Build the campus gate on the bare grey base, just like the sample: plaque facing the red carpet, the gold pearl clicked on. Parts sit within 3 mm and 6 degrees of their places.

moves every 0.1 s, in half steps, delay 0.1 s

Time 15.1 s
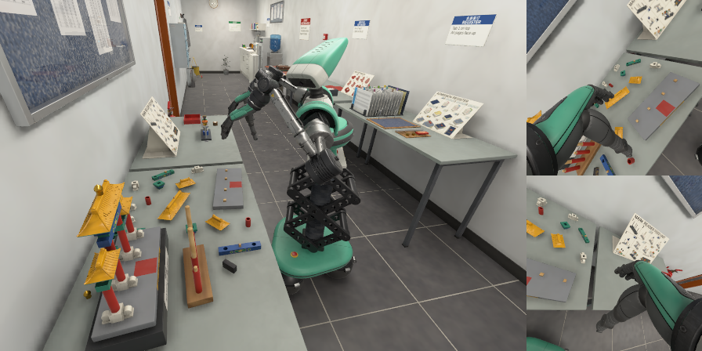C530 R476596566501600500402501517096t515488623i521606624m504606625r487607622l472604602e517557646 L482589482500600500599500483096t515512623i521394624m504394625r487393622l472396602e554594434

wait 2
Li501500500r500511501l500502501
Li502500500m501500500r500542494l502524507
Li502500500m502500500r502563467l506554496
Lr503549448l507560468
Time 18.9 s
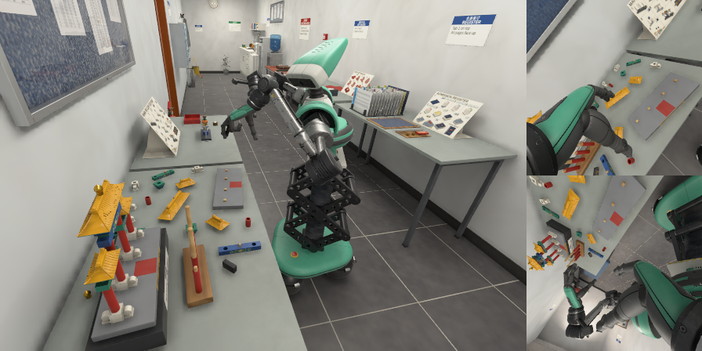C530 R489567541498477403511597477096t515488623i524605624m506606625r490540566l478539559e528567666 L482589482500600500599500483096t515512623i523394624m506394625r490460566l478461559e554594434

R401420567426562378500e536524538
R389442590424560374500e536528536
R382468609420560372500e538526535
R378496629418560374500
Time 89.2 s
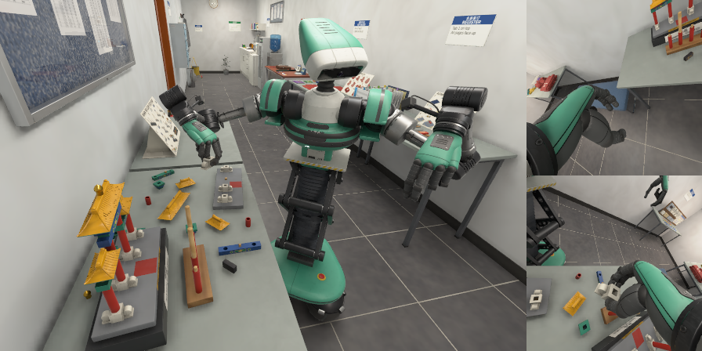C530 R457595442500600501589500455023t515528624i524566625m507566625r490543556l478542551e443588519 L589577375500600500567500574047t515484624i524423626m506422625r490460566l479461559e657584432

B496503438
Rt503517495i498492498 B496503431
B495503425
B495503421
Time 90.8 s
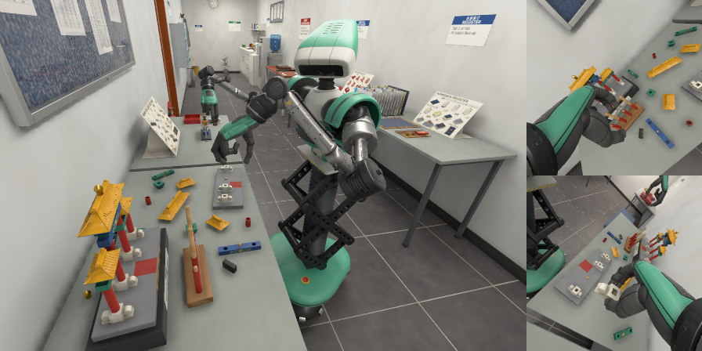C530 R445595553500600500525500403023t516528624i524566625m507566624r490543556l478542551e492588614 L482577410500600500600500498047t515484624i524423626m506422625r490460566l479461559e570584396

B497501464
B498501473
B499501483
Rt500517495m499491497
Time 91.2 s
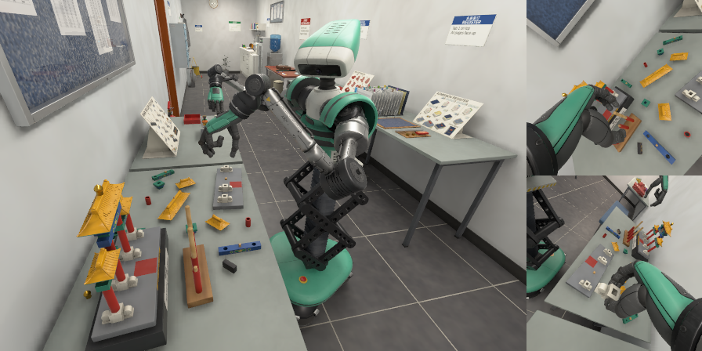C530 R450595565500600500515500401023t516528624i524566625m507566624r490543556l478542551e504588623 L473577419500600500599500489047t515484624i524423626m506422625r490460566l479461559e557584398

hold
hold
hold
R502502498
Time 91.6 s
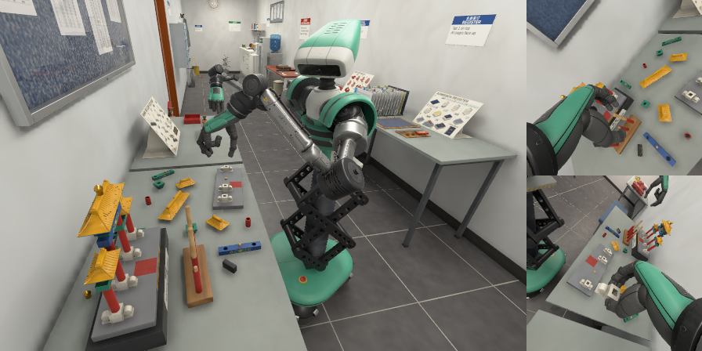C530 R450595566500600500515500401023t515528624i523566625m506566625r490543556l478542551e506588623 L472577420500600500599500488047t515484624i524423626m506422625r490460566l479461559e556584398

R504520482
R508542463
R513562445
R516572435
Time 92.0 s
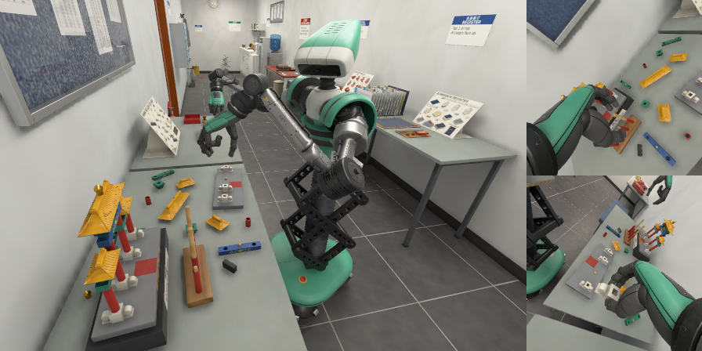C530 R451600561500600500515500401023t515528624i523566625m506566625r490543556l478542551e506589623 L472577420500600500599500488047t515484624i524423626m506422625r490460566l479461559e556584398

R518580430
R519584426
R519584426498502502500
R517584425
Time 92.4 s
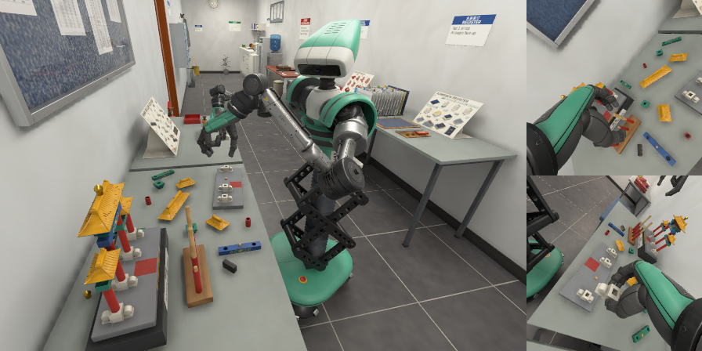C530 R455617546501600501515501401023t515528624i523566625m506566625r490543556l478542551e507597620 L472577420500600500599500488047t515484624i524423626m506422625r490460566l479461559e556584398

R517584427
R519584428
R518582434
R515580441
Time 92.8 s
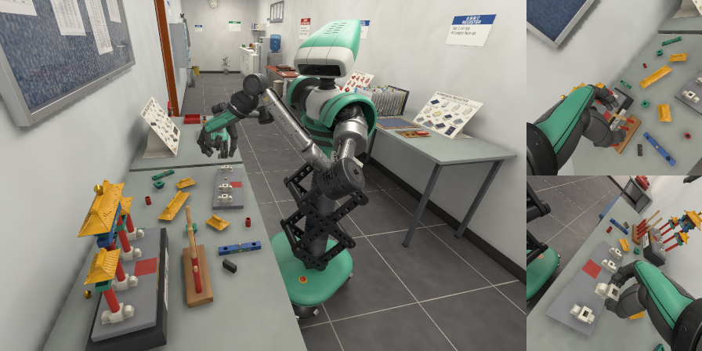C530 R458634531500600500514500401023t515528624i523566625m506566625r490543556l478542551e507605613 L472577420500600500599500488047t515484624i524423626m506422625r490460566l479461559e556584398

R509572455
R508564469
R504550484
R503538494
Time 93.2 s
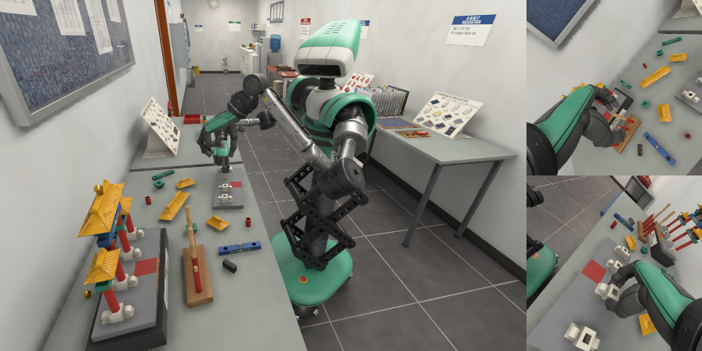C530 R460649523500600500514500401023t515528624i523566625m506566625r490543556l478542551e508611608 L472577420500600500599500488047t515484624i524423626m506422625r490460566l479461559e556584398

R500520498
hold
hold
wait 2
R502500502
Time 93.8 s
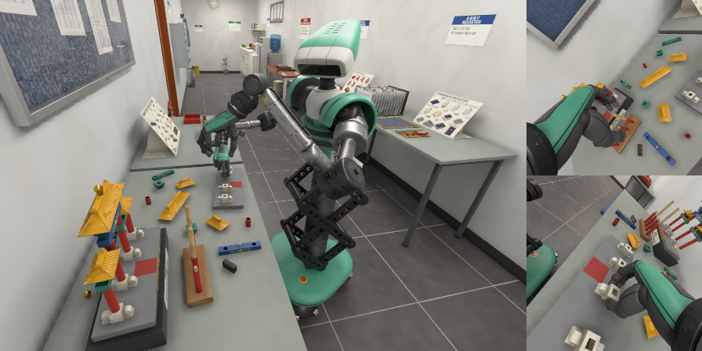C530 R460653522500600500514500401023t515528624i523566625m506566625r490543556l478542551e509613607 L472577420500600500599500488047t515484624i524423626m506422625r490460566l479461559e556584398

hold
R502498502
hold
hold
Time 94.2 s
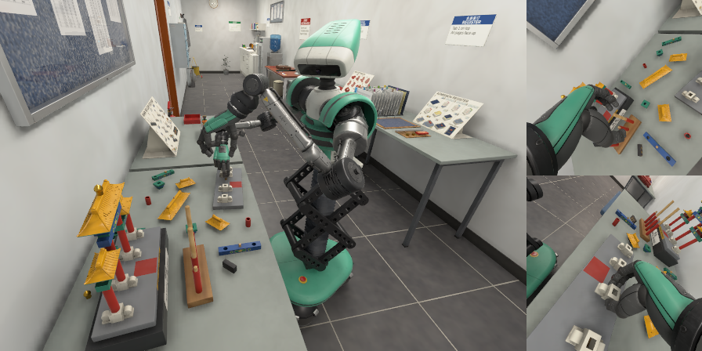C530 R460653523500600500514500401023t515528624i523566625m506566625r490543556l478542551e509613607 L472577420500600500599500488047t515484624i524423626m506422625r490460566l479461559e556584398

hold
R500502500500502500500
R500506498500504500500
R500510498500504500500
R500510498
R500510500
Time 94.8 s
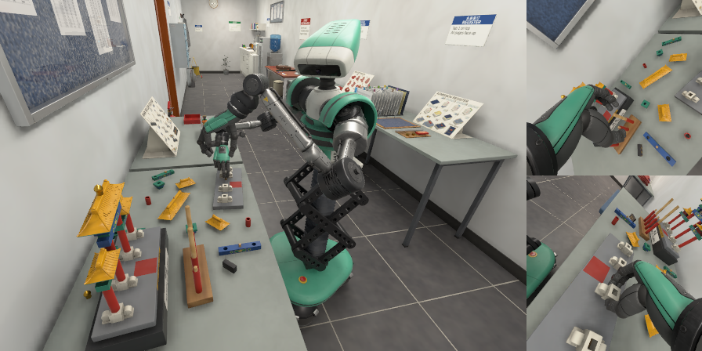C530 R460654522500600500512500401023t515528624i523566625m506566625r490543556l478542551e510613607 L472577420500600500599500488047t515484624i524423626m506422625r490460566l479461559e556584398

R500510500
R500510500
R500510500
R500510500
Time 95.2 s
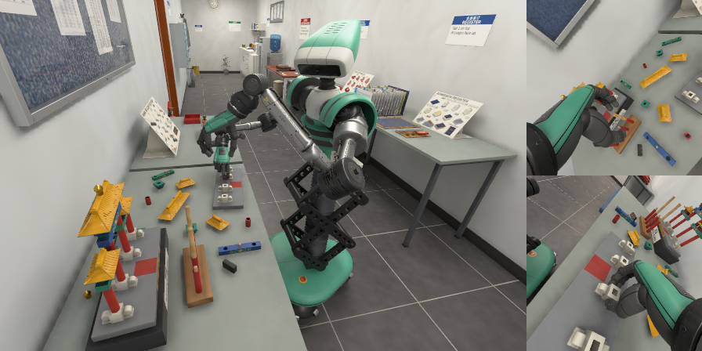C530 R460656522500600500512500401023t515528624i523566625m506566625r490543556l478542551e510614607 L472577420500600500599500488047t515484624i524423626m506422625r490460566l479461559e556584398

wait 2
Rt501513497i500494499m499493498
Rt500504499i500498500m500497499
Rt500499500i500501500m500501500
Rt500499500
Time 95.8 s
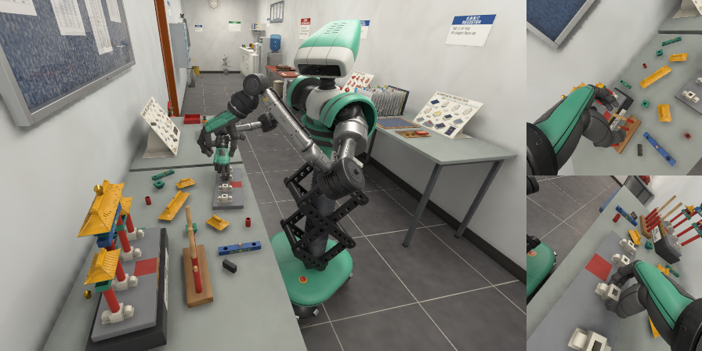C530 R460657522500600500512500401025t515527624i524567625m506567625r490543556l478542551e510614607 L472577420500600500599500488047t515484624i524423626m506422625r490460566l479461559e556584398

Rt500499500i500502500m500502500
Rt500498500i500502500m500502500
Rt500498500i500502500m500502500
Rt500498500
R500494500t500497500i500501500m500502500r500500503l500499501 L498502496t500497500i500503500m500503500
R500470500t500494500i500504500m500505500r500499504l501498505 L492510479t500495500i500505500m500505500
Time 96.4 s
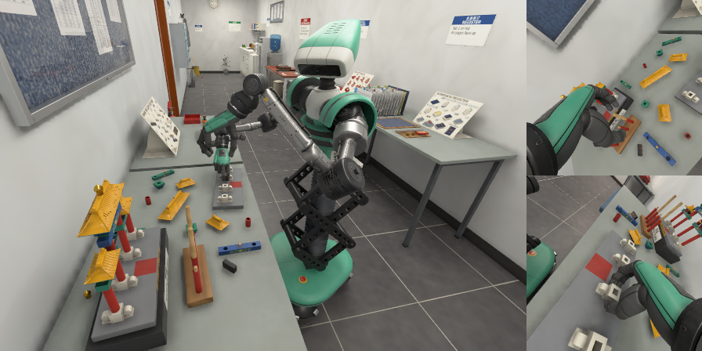C530 R460658522500600500512500401030t515524624i524570625m506570625r490543556l478542551e510614607 L472577420500600500599500488047t515484624i524423626m506422625r490460566l479461559e556584398

R500444504500502500500i500504500r500498507l501499504 L485522458500502500500i500506500
R500432514500512500500r500499504l500499503 L477534439500504500500t500496500m500504500
R501438526500524500500r500500503l500500502 L472542426500506500500t500499500m500501500
R500446536500532500500i500501500r500500502 L469546418t500493499i500504499m500504499r500500499l500500499
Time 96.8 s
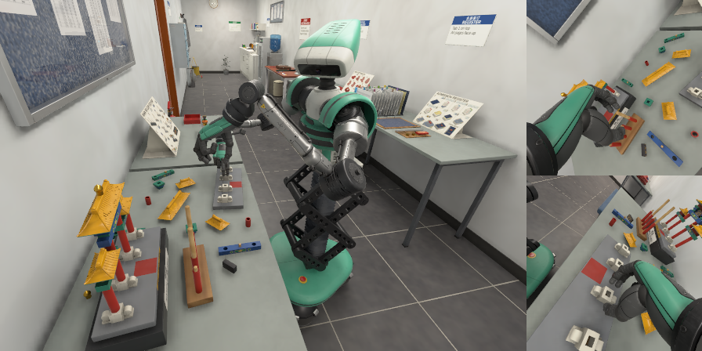C530 R460648523499600500509500400040t515519624i524574625m506574625r490541562l478540555e510612609 L469581412501600500599499487036t515479624i524429626m506427625r490460566l479461559e557585397

R499454542500538498500l500500502 L468546416500504502500t500500501i500501500m500501500r500500501l500501500
R499460544500540498500r500500502e522470551 L468546414498506502500t500494499i500503499m500503499r500500499l500500499
R499462546500540498500r500499501l500500502 L468548416t500502500i500498500m500499500r500500501l500500501
R498464548500540500500r500499501 L471550422498504500500m500499501
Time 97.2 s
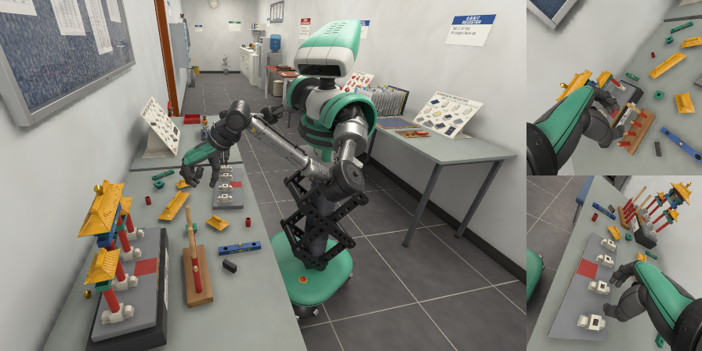C530 R460639532500600500483500401041t515519624i524575625m506575625r490541565l478539558e514607618 L462591395501600500599499483030t515476624i524431625m506430625r490460566l479461559e556586398

R498466548500540500500r500499501l501500501 L475552435500504502500
R498466550500540500500l501500501 L482550450
R498464550500540500500 L488548466498502502500
R498466550500538498500 L494540481
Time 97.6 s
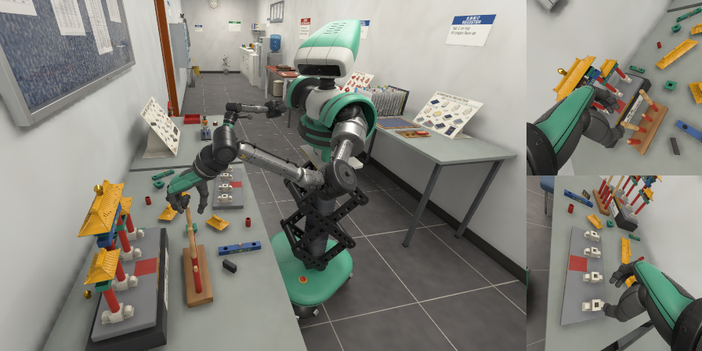C530 R459631541500600500456500410041t515519624i524575625m506575625r490540566l479539559e519600628 L457602382500600501598500480033t515477624i524429625m506429626r490460566l479461560e552587400

R498466550500538498500 L497532492
R498466550500540500500 L498518498
R500466550500540500500
R500466550500540498500
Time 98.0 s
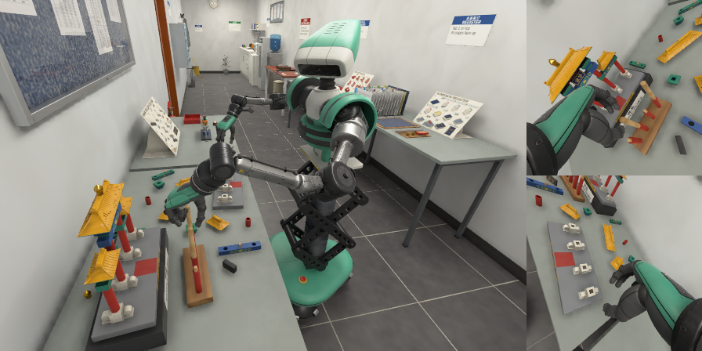C530 R459625550500600500436500423041t515519624i524575625m506575625r490540566l479539559e525589636 L456608379500600500598500480033t515477624i524429625m506429626r490460566l479461560e552589401

R498466548500540498500e527392531
R499468546500536500500e526346519
R499470544500534500500e527344507
R499470544500536500500
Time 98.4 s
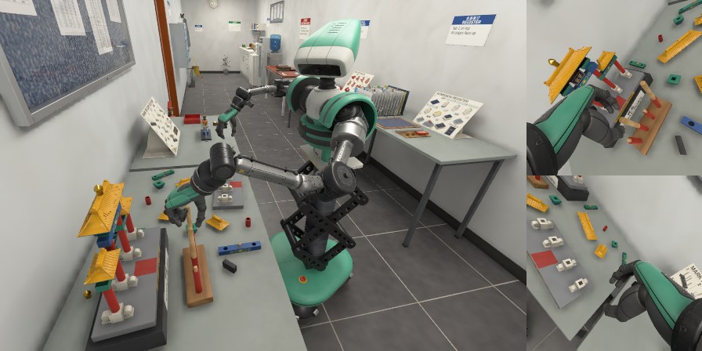C530 R459618560500600500417500445041t515519624i524575625m506575625r490540566l479539559e531567642 L456609379500600499598500480033t515477624i524429625m506429626r490460566l479461560e552588401

R501472544500536498500
R498472536500528500500
R500488520
R502498504500504500500
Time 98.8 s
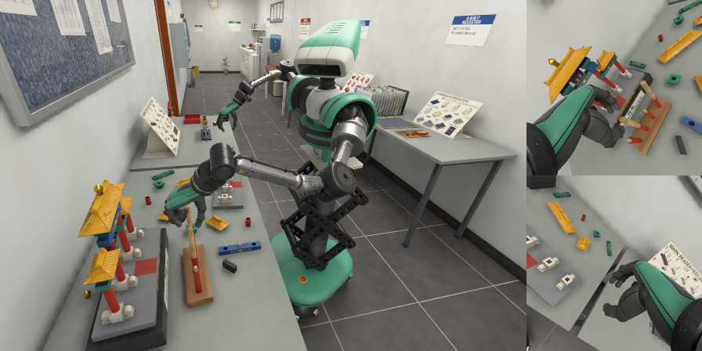C530 R459612570500600500405500468041t515519624i524575625m506575625r490540566l479539559e537547641 L456609379500600499598500480033t515477624i524429625m506429626r490460566l479461560e552589401

hold
R500500500
hold
L500510500
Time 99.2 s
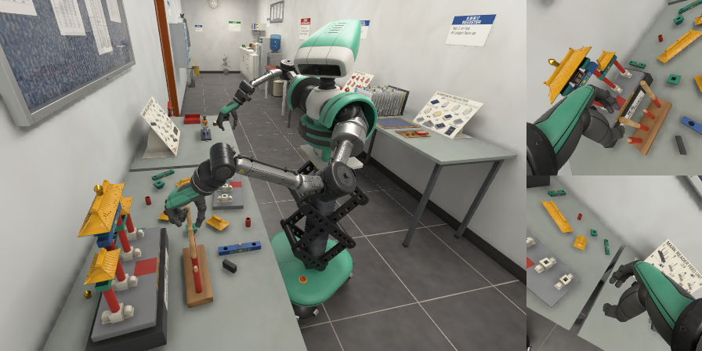C530 R459612571500600500405500470041t515519624i524575625m506575625r490540566l479539559e538547641 L456609379500600499598500480033t515477624i524429625m506429626r490460566l479461560e552589401

L498526500
L498546500
L500560500500500498500
L500566500
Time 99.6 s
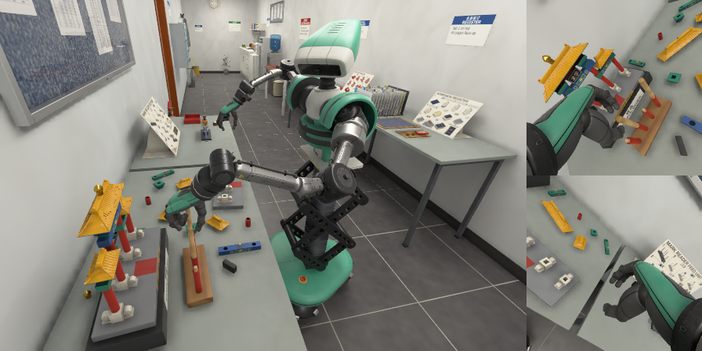C530 R459612571500600500405500470041t515519624i524575625m506575625r490540566l479539559e538547641 L456613379500600499598500480033t515477624i524429625m506429626r490460566l479461560e552590401

L500564500m500501499
L500552500
L502536500t500496500i500502500m500503499r500500499l500500499
L502518500t500498500m500502500r500499500
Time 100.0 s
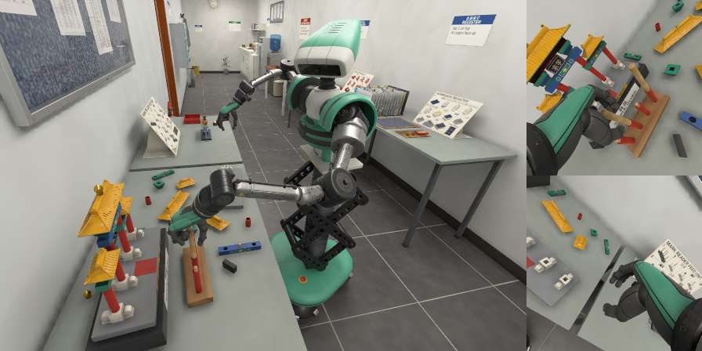C530 R459612571500600500405500470041t515519624i524575625m506575625r490540566l479539559e538547641 L456626379501600500598499480033t515477624i524429625m506430625r490460566l479461560e554595402

L500506500t500499500i500501500m500500501
Lt500495499i500502500m500502500r500500499
Lt500501500i500499500m500499500r500501500l500500501
Lt500497500i500502500m500502500r500500499l501500500
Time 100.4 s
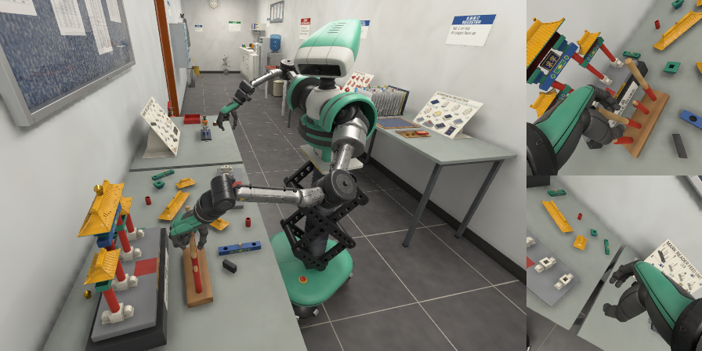C530 R459612571500600500405500470041t515519624i524575625m506575625r490540566l479539559e538547641 L456629379501600500598499480028t515474624i524431625m506431625r490459566l478461559e554596402

Lt500500501m500502500r500500501
Lt500497500i500504500m500504500
Lt500497500i500504500m500504500
Lt500496500i500504500m500504500
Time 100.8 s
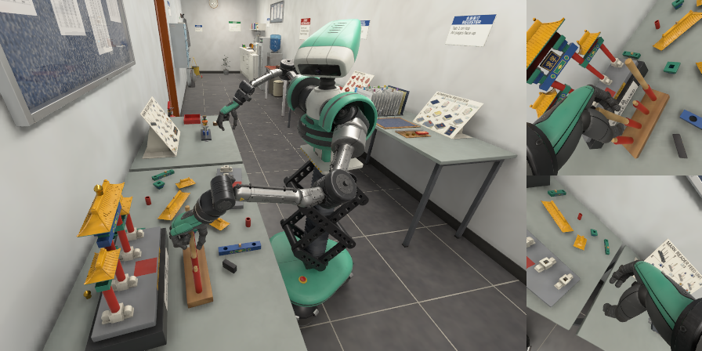C530 R459612571500600500405500470041t515519624i524575625m506575625r490540566l479539559e538547641 L456629379501600500598499480024t515472624i524434625m506434625r490460566l479461559e554596402

Li500504500m500504500
Lt500497500i500504500m500504500
Lt500497500i500504500m500504500
Lt500496500i500504500m500505500
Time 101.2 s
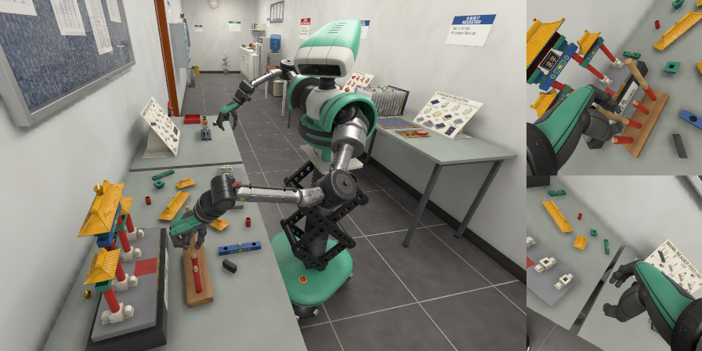C530 R459612571500600500405500470041t515519624i524575625m506575625r490540566l479539559e538547641 L456629379501600499598499480013t515468624i524440625m506440625r490460566l479461559e554596402

Li500504500m500505500
Lt500496500i500505500m500505500
Lt499500500i500502500m500501500
Lt500495498i499501499m500501498r500500499
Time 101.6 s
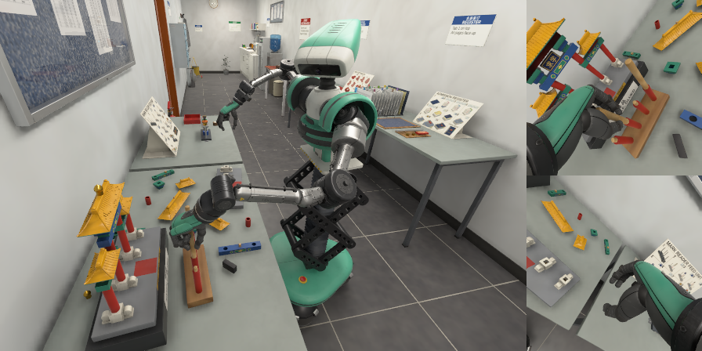C530 R459612571500600500405500470041t515519624i524575625m506575625r490540566l479539559e538547641 L456629379501600499598499480008t515466625i524444626m506444626r490460566l479461559e554596402

Lt501490497i499502499m500503498r500500497l500500498
Lt501487496i499504498m500505497
Lt501489497i499505498r500500497l501500497
Li499506498m500506498r500500497
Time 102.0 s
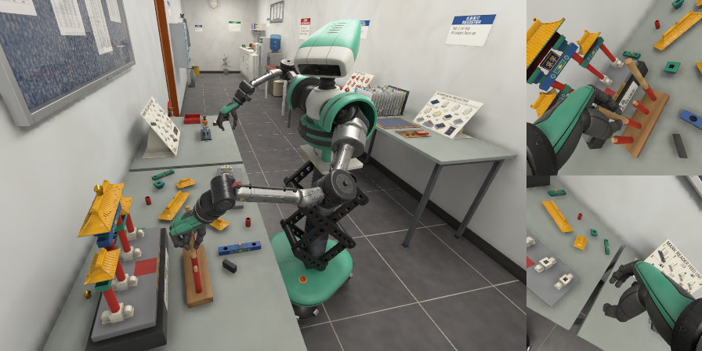C530 R459612571500600500405500470041t515519624i524575625m506575625r490540566l479539559e538547641 L456629379501600499598499480006t516464624i524443625m506444625r490460564l479461557e554596402

Lr500500497l501500498
Lr500500497l500500498
hold
Lr500500497l500500498
hold
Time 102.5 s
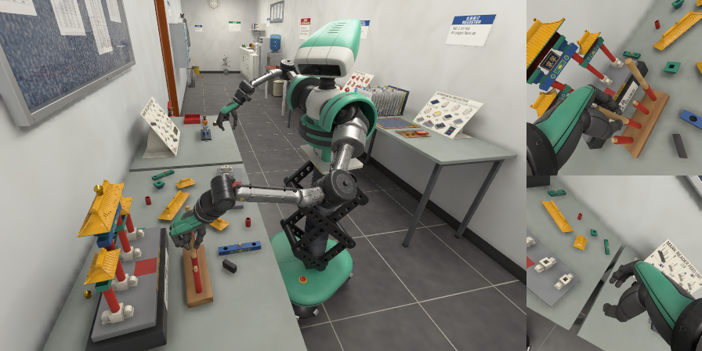C530 R459612571500600500405500470041t515519624i524575625m506575625r490540566l479539559e538547641 L456629379501600499598499480006t516465624i524443625m507444625r491460559l479461554e554596402

L500494500
L500468500r499499499l500499499
L500438500
L502410500
L502396502r500499499l500499499
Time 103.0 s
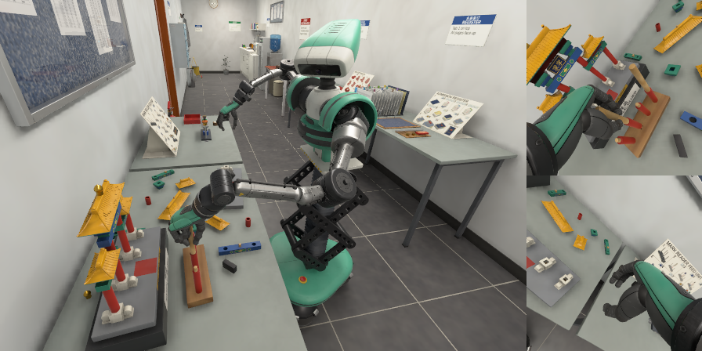C530 R459612571500600500405500470041t515519624i524575625m506575625r490540566l479539559e538547641 L456623379501600499598499480006t516465624i524443625m507444625r490460558l479460552e554594402

L501388506
L500396518
L502416538502498500500r500498499l500499499
L503440561
